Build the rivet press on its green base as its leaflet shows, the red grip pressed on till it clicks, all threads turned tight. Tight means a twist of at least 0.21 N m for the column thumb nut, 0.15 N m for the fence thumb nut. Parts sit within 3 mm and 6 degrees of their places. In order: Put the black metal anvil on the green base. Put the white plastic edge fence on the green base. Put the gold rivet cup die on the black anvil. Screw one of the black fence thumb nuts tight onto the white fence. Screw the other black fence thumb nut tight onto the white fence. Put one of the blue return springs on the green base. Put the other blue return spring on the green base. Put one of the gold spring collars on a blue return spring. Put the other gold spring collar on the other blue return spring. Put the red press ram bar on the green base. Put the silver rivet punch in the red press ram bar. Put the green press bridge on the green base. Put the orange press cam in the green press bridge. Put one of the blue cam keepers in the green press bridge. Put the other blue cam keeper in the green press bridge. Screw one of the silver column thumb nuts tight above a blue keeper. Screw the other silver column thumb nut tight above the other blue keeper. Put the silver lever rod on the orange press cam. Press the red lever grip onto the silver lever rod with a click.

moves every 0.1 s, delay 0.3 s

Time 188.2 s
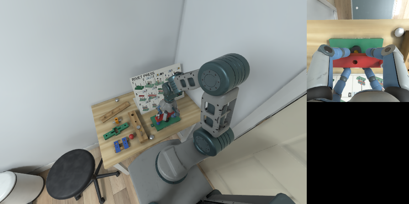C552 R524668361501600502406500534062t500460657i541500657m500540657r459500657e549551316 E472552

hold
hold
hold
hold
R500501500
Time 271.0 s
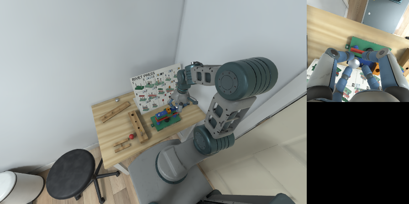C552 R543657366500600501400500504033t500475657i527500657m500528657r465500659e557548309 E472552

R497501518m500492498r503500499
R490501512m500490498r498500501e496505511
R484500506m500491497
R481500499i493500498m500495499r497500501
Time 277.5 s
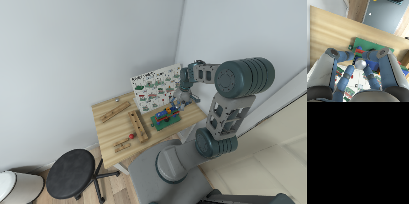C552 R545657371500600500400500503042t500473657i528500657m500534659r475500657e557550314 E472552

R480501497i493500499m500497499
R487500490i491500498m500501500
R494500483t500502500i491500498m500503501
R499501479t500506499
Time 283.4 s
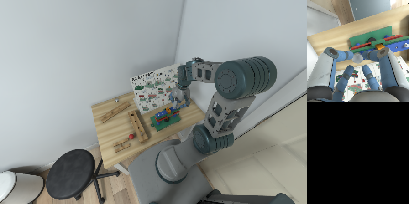C552 R542653369500600500418500558039t500471658i529500657m500529657r471500657e556548310 E472552

Rt500505501i497500500m500497500r495500500
Rr494500501
Rt500506500m500497500r493500501
Rt500508499i497500500m500497500r493500501
Ri497500501m500497501r494500501
Ri497500500m500497500r494500500
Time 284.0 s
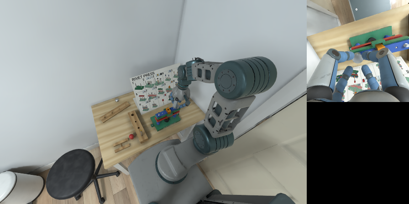C552 R542653369500600500418500558031t500476659i526500657m500526657r466500658e556548310 E472552

Ri497500500m500497500r494500500
Ri497500500m500496500r494500500
Ri497500500m500496500r493500500
Ri496500500m500496500r493500500
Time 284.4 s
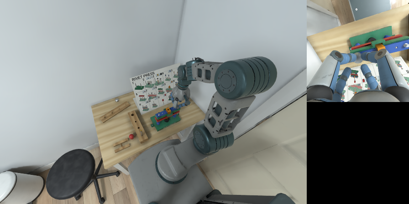C552 R542653369500600500418500558022t500482658i523500658m500523658r459500658e556548310 E472552

Rr493500500
Rr493500500
Rr493500500
R499494500r494500500
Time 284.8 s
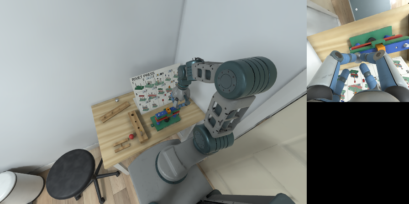C552 R542653369500600500418500558017t500482658i519500658m500518658r450500658e556548310 E472552

R498485500r494500500
R490479500r494500499
R476478500r495500499
R461483501499499500500r496500499
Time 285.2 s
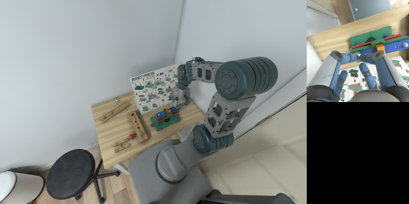C552 R541650369500600501418499558017t500482658i518500658m500518658r444500658e557548309 E472552

R450492501499499501500
R446501501499499501500
R446506501499499502500
R446508501499498502500
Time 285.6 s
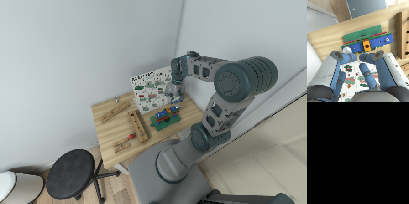C552 R527643370499600500418499557017t500482658i518500658m500518658r438500657e554548310 E472552

R447510501499498502500e477506523
R446512501499499503500
R447513500500499503500
R447513502500498503500
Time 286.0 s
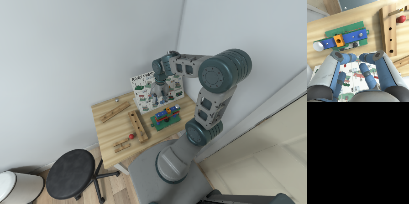C552 R504646370498600499417499555017t500482658i518500658m500518658r438500657e545549319 E472552

R447513504
R448513505499499502500
R448514506499499503500
R448514508500498503500
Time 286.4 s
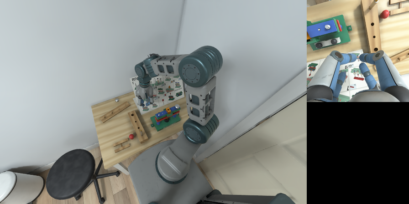C552 R482652372495600498416497554017t500482658i518500658m500518658r438500657e531552329 E472552

R449514510
R450514514500499502500
R450514517500499503500e464523521
R452513521500499503500
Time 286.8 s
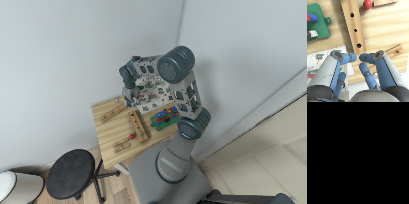C552 R460658375492600497415495552017t500482658i518500658m500518658r438500657e515558339 E472552

R455513525500499502500
R457514530500498502500
R461514535500498503500
R466515538500499503500
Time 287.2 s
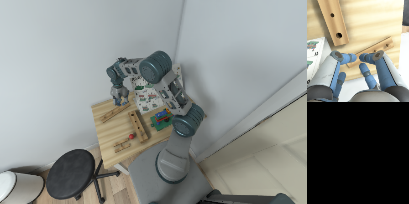C552 R440663384490599496414494551017t500482658i518500658m500518658r438500657e499568349 E472552

R468520539500499503500
R471527535
R477533528
R485532519
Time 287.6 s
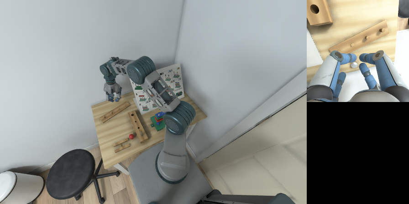C552 R424670399487599494413492549017t500482658i518500658m500518658r438500657e485581361 E472552

R493527510501500501500
R499517504
R501507502
R501501501
